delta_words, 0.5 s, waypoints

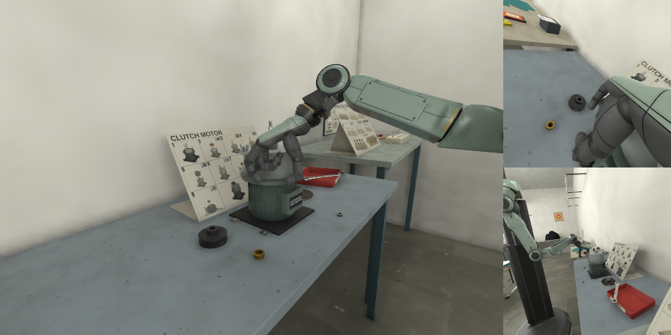R 45 172 544, -9 99 -13, -97 -5 24, 35, tips 21 20 135, 21 94 139, 8 53 90, -14 49 79. Base. Camera 337, -1 24 97, 100 4 0

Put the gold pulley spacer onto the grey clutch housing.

R left 35 down 94 near 40 tipnear 4 cw 1 tipleft 3 close 13t501507494i502488491m500500500r500500500 B500500500
